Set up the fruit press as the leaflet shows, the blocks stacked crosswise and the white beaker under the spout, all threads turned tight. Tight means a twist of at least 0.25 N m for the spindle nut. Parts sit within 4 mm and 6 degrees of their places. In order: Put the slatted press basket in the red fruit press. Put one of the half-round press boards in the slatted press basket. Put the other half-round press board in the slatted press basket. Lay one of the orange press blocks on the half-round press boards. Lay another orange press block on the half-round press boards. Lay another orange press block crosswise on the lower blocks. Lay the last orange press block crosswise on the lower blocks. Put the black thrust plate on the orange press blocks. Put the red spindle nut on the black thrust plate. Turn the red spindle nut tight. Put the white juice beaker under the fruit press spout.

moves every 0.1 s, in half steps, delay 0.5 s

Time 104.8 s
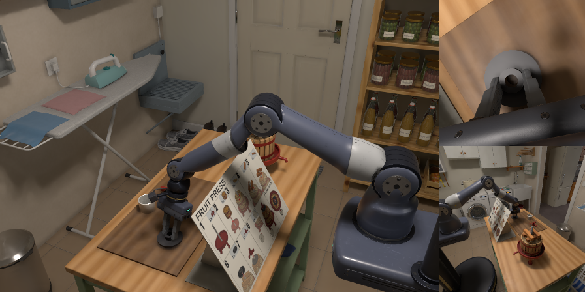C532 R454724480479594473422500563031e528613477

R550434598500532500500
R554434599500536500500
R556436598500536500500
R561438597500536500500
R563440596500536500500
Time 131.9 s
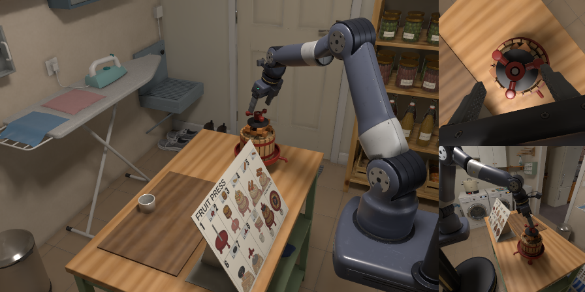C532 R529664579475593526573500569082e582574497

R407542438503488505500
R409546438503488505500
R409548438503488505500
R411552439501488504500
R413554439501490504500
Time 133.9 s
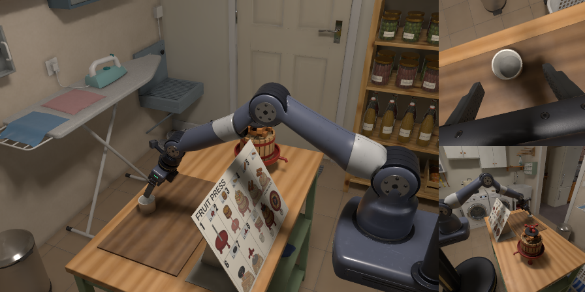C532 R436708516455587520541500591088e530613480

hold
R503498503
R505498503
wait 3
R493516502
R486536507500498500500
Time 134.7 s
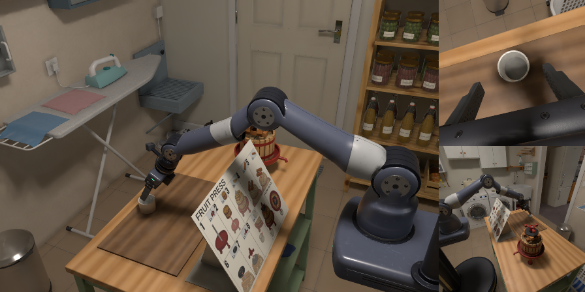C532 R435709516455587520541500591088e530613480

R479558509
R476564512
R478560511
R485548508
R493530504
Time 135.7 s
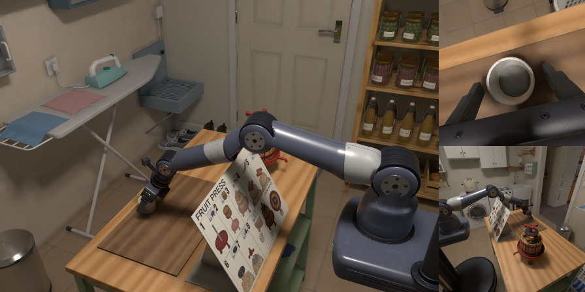C532 R428727519455587520540500592088e524635482

R501496498502500501460
R502498501500500500460
hold
hold
R502498499499500502460
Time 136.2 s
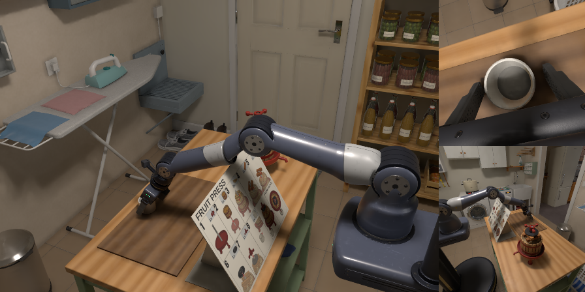C532 R428728519455587520540500592088e524635482

R502498499499500502460
R502498501500500500460
R502498501500500500490
R502498501500500500490
R502498501500500500490
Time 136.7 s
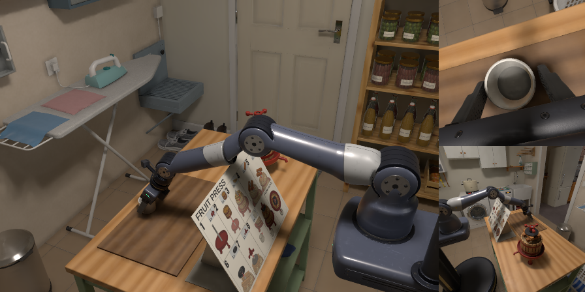C532 R428728519454587520540500592065e524635482

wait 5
R502490501
R502482501
R505468503
R511458507
R521446522
R537444539
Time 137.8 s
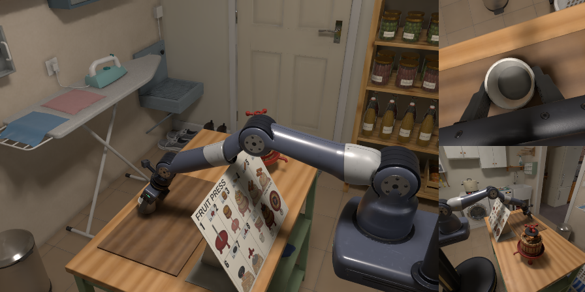C532 R428727519454587520540500592059e524635482

R556442554
R570442564
R581438567500498500500
R587436563501496498500
R589430555501496498500
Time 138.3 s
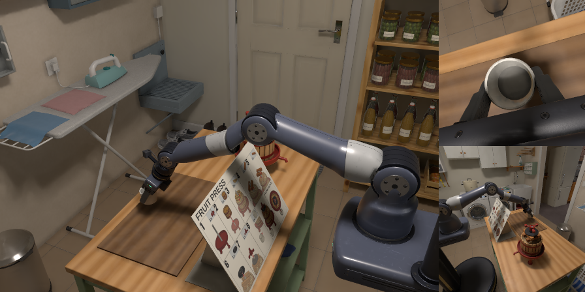C532 R432716524454586520540500592059e528623485

R588430549500496500500
R592428543500496500500
R595428540500494500500
R598428535500494500500
R602430529500496500500
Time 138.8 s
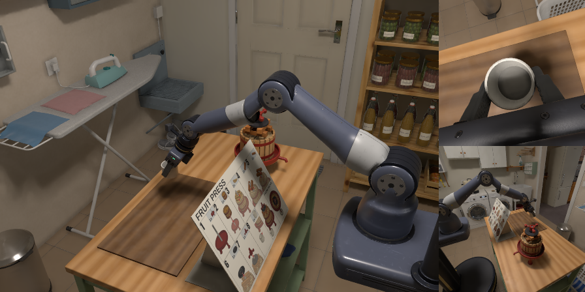C532 R453699540454587519538500593059e541603492

R605434524500496500500
R606440520501494498500
R609448517501494498500
R614458514500496500500
R620472509500496500500
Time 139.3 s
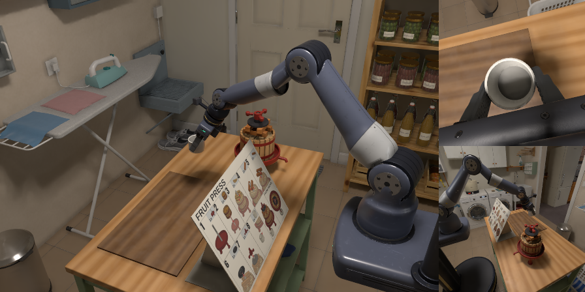C532 R479680550452586517534500594059e561583494

R619490505500496500500
R617512503500494500500
R614534500
R602556496501496498500
R590574495501494498500
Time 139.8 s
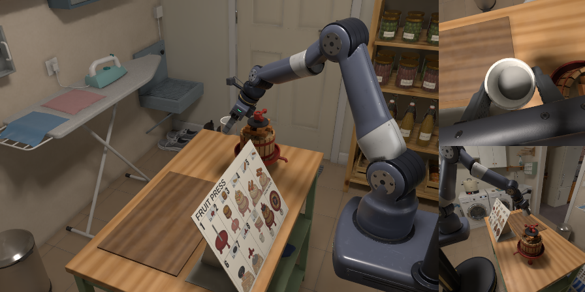C532 R509668555451586515529500596059e580570490

R578590494
R568600493500496500500
R558608493500494500500
R550610493
R541604494501496498500
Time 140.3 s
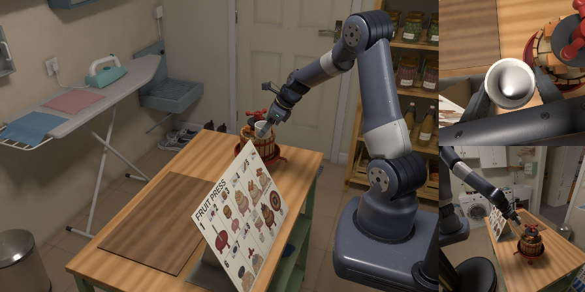C532 R538679554451586513525500597059e591569492

R533590494
R522562496500498500500
R514538495500498500500
R507518498
hold
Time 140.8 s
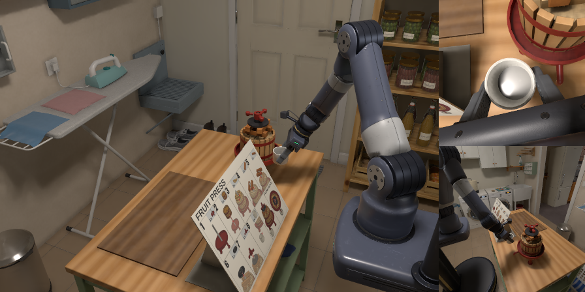C532 R553708552450586510521500598059e592581511

hold
hold
hold
hold
R499498498
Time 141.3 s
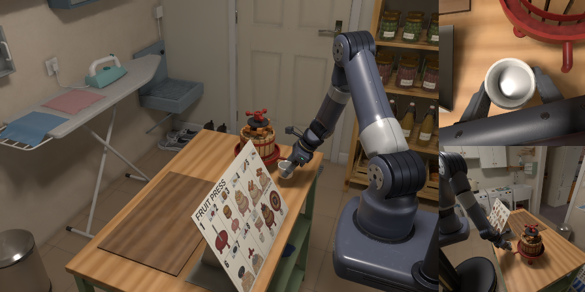C532 R556718552450586510520500598059e592588518

R497498497
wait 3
R514508504
R530516510502498501500
R548524521
R559528535
R555530548
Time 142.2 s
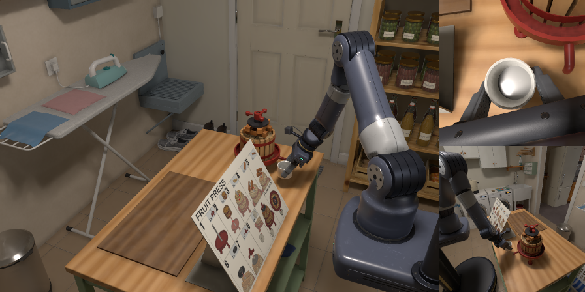C532 R555717551450586510519500598059e592588518

R541528555500500500500
R512524547
R487520534
R469512525
R464506519
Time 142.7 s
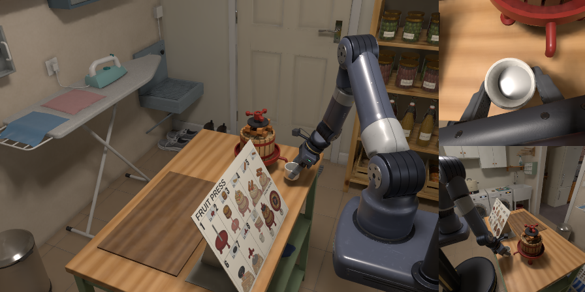C532 R566723557450586510518500598059e600594525

R465502515
R470500511
R480500507
R489504503
hold
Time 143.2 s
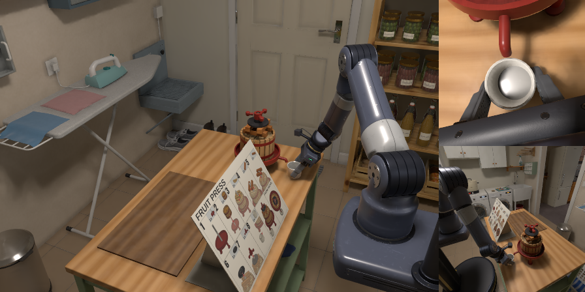C532 R565729568450586509518500598059e598601529

R498506499
hold
hold
R498506499500500500517
hold
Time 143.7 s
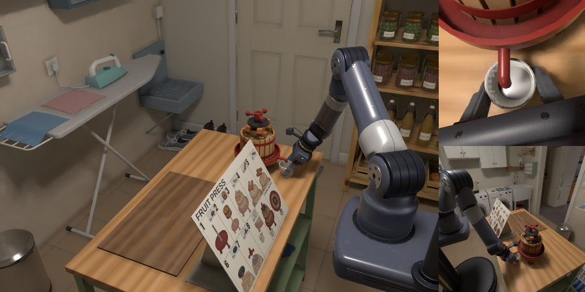C532 R560729570450586509518500598059e596603529

hold
hold
hold
hold
R504494499
R509488498
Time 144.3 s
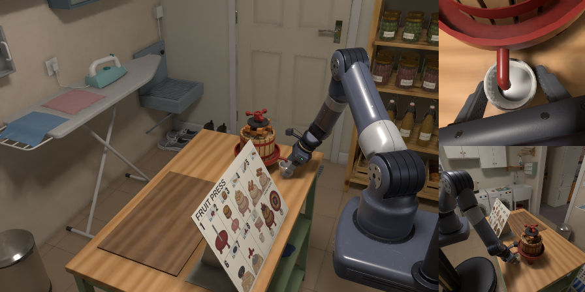C532 R559730571449586509518501598076e595604530

R513478497
R518466496
R523454492
R526448486
R524440480
R523432475
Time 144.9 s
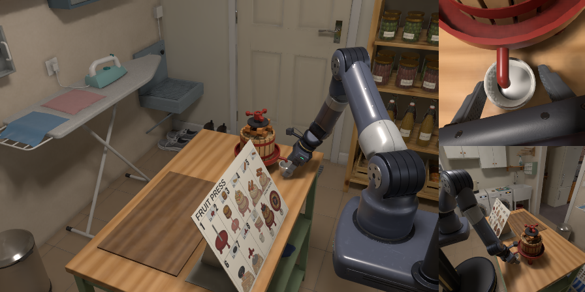C532 R560729570449586509518500598076e597601529

R523426469
R520426466500498500534
R517430467
R514442473500500500500
R510460480
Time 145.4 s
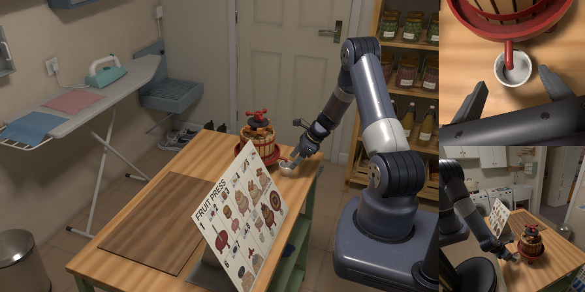C532 R566715567449586509518500598076e602589520

R506476487
R503488495
hold
hold
hold
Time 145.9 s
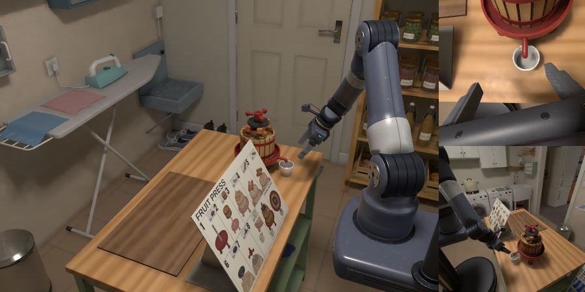C532 R571697559449586510518500598102e605576507

hold
hold
hold
hold
hold
